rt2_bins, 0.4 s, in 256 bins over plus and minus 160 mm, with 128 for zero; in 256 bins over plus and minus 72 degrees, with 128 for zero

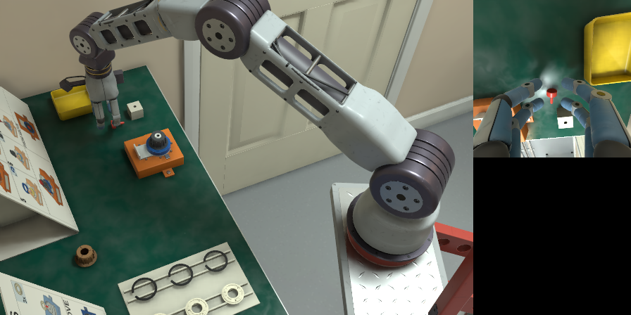R 912 -348 46, 0 0 -100, 34 -94 0, 29, tips 19 -23 147, 18 23 147, -18 22 147, -18 -22 147. Camera 659 692 1165, -5 -64 -77, -100 0 6

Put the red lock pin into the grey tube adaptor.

0 129 128 127 128 128 128 191 128 128 128 128 128 128 128 128 128 128 128 128
